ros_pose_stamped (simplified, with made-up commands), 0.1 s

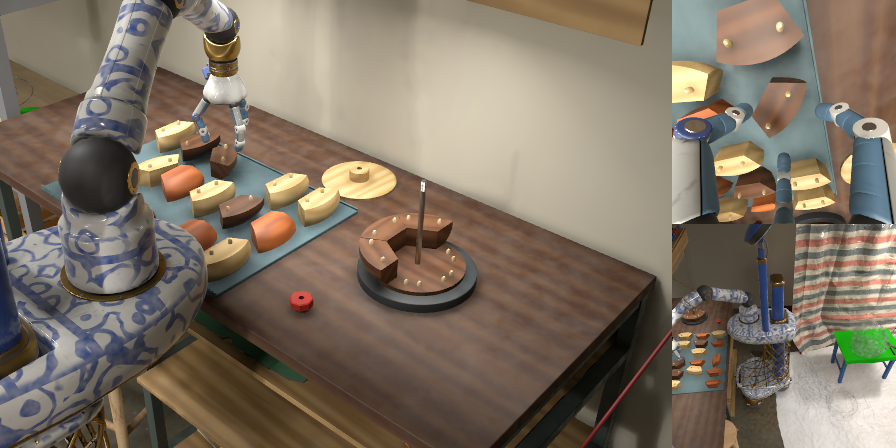R 569 303 92, 0 0 -100, 69 -72 0, 79, tips 0 -48 147, 41 24 147, -41 24 146. Base. Camera -479 -956 918, 62 56 -54, 67 -74 1
pose: {position: {x: 0.5691, y: 0.3035, z: 0.0925}, orientation: {x: 0.928, y: 0.372, z: -0.001, w: 0.001}}
gripper: {position: 0.0794}
thumb: {thumb_x: 0.0000, thumb_y: -0.0478, thumb_z: 0.1467}
index: {index_x: 0.0414, index_y: 0.0240, index_z: 0.1466}
middle: {middle_x: -0.0410, middle_y: 0.0237, middle_z: 0.1464}
base: {forward: 0.0000, left: 0.0000, turn_left: 0.000}

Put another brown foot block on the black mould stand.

pose: {position: {x: 0.5701, y: 0.3051, z: 0.0906}, orientation: {x: 0.929, y: 0.370, z: 0.001, w: 0.000}}
thumb: {thumb_x: 0.0000, thumb_y: -0.0484, thumb_z: 0.1467}
index: {index_x: 0.0408, index_y: 0.0234, index_z: 0.1463}
middle: {middle_x: -0.0407, middle_y: 0.0235, middle_z: 0.1465}
base: {forward: 0.0000, left: 0.0001, turn_left: 0.000}
